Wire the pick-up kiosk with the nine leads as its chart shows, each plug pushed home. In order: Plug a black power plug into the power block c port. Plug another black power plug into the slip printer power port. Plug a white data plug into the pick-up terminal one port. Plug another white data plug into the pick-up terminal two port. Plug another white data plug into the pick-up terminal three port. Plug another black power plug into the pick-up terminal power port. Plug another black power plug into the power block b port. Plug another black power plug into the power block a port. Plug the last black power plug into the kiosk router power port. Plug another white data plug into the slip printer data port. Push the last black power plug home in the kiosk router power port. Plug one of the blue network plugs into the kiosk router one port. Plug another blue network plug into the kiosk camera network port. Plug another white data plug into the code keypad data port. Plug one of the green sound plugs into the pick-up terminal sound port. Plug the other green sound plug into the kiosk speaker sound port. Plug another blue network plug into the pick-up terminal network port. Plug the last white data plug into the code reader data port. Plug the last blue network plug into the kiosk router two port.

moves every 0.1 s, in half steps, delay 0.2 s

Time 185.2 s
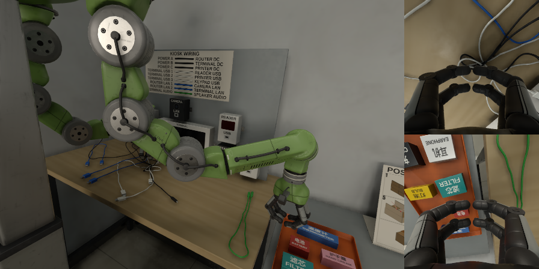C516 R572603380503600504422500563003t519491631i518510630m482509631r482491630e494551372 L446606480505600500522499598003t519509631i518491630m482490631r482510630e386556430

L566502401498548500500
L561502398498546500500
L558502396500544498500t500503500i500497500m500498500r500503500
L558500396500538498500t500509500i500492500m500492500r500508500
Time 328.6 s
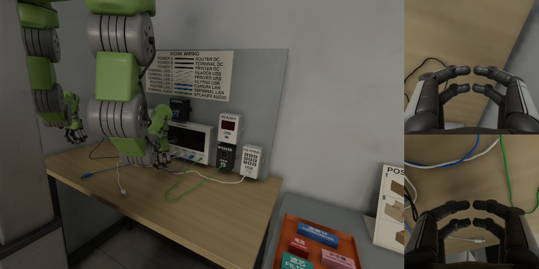C516 R455605463497600496577500437003t518490631i518510630m482509631r482491630e458553388 L327603522502600504405500532003t519510631i518490630m482490630r482509631e357546449

R450502462500410500500t500492500i500508500m500509500r500492500
R447502457498410500500t500489500i500511500m500511500r500489500
R444502451498410500500m500509500
R440502444498412502500
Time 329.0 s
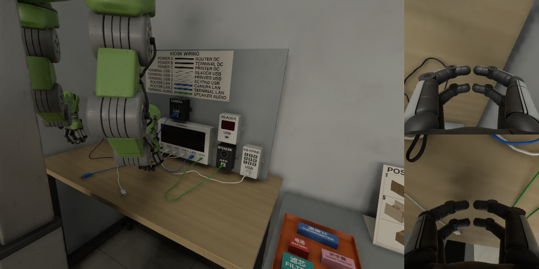C516 R445606456501600496600499497012t518485631i518514630m482514631r482486630e456552383 L327603522502600504405500532003t519510631i518490630m482490630r482509631e357546449

R439504440500428502500
R441508440500448502500
R446514445498472500500
R456522453498490500500
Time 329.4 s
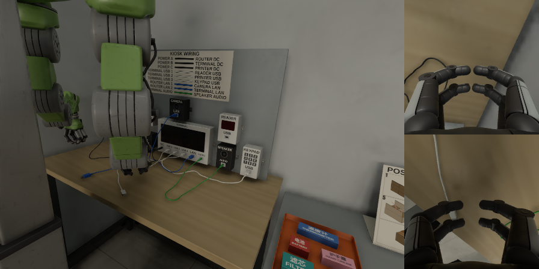C516 R432607445503600496585499552026t518479631i518521630m482520631r482479630e457551374 L327603522502600504405500532003t519510631i518490630m482490630r482509631e357546449

R472526469
R488528484
R499518494
hold
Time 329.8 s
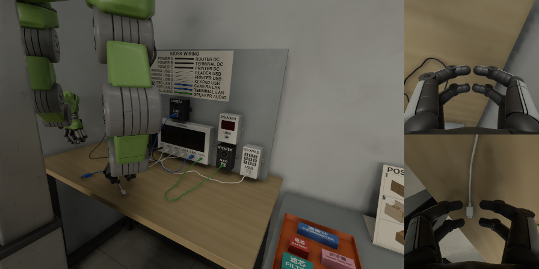C516 R424612437504600496580499559026t518479631i518521630m482521631r482479630e457553371 L327603522502600504405500532003t519510631i518490630m482490630r482509631e357546449

hold
hold
R500512498500502500500
R500524500500504500500
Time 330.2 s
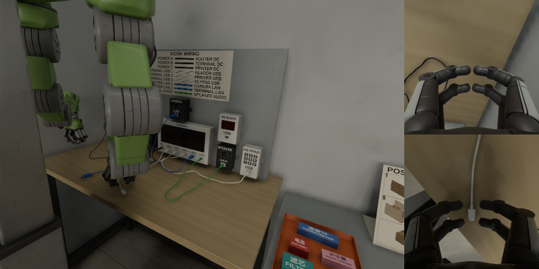C516 R424613437503600496581500559026t518479631i518521630m482521631r482479630e458554371 L327603522502600504405500532003t519510631i518490630m482490630r482509631e357546449

R502532500
R502532500502502502500
R502530498502502502500
R502524498
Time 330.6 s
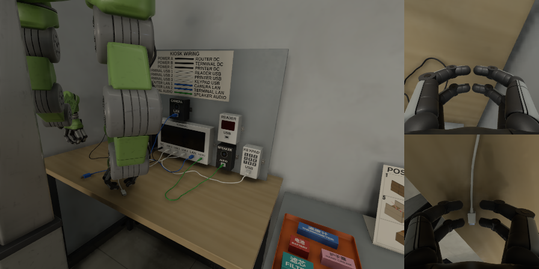C516 R424618437504600495582500558026t518479631i518521630m482521631r482479630e457555371 L327603522502600504405500532003t519510631i518490630m482490630r482509631e357546449

R502512498
hold
hold
Rt500503501i500498501m500497500r500503500
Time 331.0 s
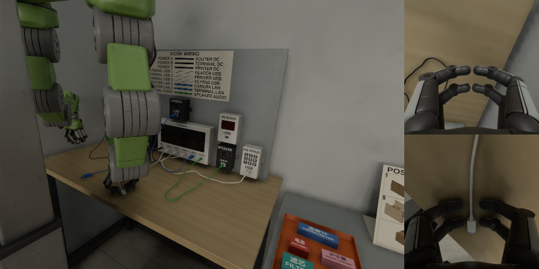C516 R424622437503600496582500557025t518479630i518521630m482521631r482479630e458556371 L327603522502600504405500532003t519510631i518490630m482490630r482509631e357546449

Rt500505501i500496501m500495500r500505500
Rm500495500
Rt500503501i500496501m500495500r500505500
Rt500502501i500496501m500495500r500505500
Ri500496501m500495500r500505500
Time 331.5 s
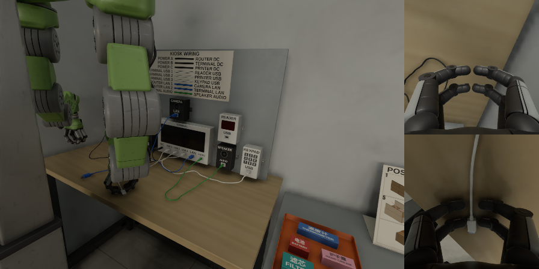C516 R424622437502600497582500557017t518484630i518518630m482516631r482483630e458556371 L327603522502600504405500532003t519510631i518490630m482490630r482509631e357546449

Rt500503501i500495501m500500499r500499500
Rt500503500i500495500
Rt500504500i500495500r500499499
Rt500503500i500495500
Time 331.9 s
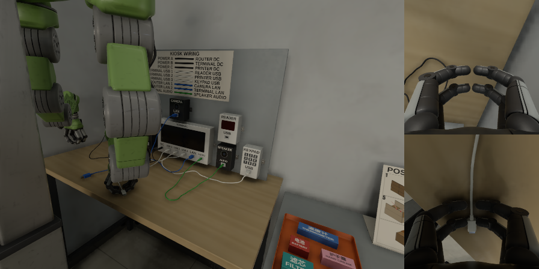C516 R424622437502600497582500557010t518487630i518513630m482515631r482484631e458556371 L327603522502600504405500532003t519510631i518490630m482490630r482509631e357546449

Rt500503501i500496501
Rt500503501i500496501
Ri500496501
Rt500503500i500495500
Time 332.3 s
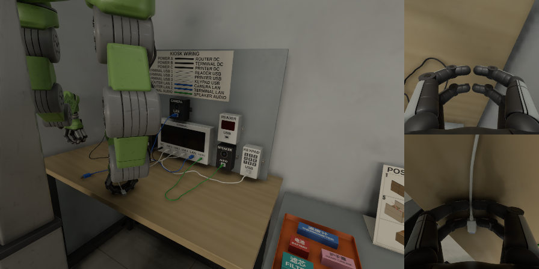C516 R424622437503600497582500557001t518491630i518508630m482515630r482484631e458556371 L327603522502600504405500532003t519510631i518490630m482490630r482509631e357546449

Rt500503500i500495500
Rt500501500i500499500
Rt500507495i500488492m500488494r500513494
Rt500515489i500477482m500476485r500524485
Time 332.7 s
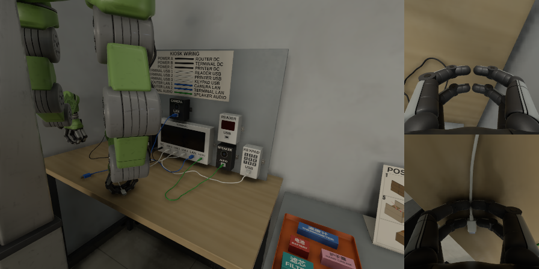C516 R424622437502600497582500557000t518491631i518507631m482515630r482484631e458556371 L327603522502600504405500532003t519510631i518490630m482490630r482509631e357546449

Rt500520483i500470472m500470476r500530476
Rt500519485i500471474m500471477
Ri500472475r500530477
Rt500517487i500474477m500470477
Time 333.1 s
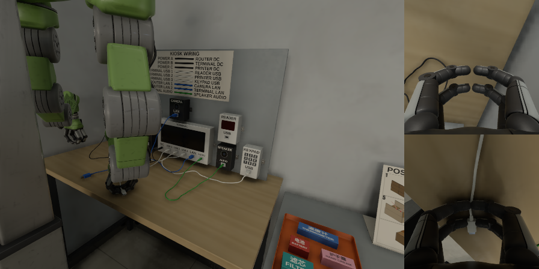C516 R424622437503600496582500557000t518493629i518505629m482513629r482485630e458556371 L327603522502600504405500532003t519510631i518490630m482490630r482509631e357546449

hold
hold
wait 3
R502490498
R502478498
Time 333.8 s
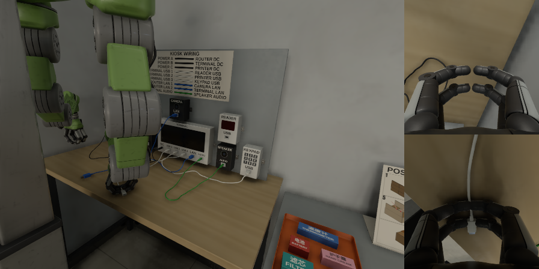C516 R424622437503600496582500557000t518494628i518503628m482514630r482486630e458556371 L327603522502600504405500532003t519510631i518490630m482490630r482509631e357546449

R500466498
R502460498
R500458498
R502464498
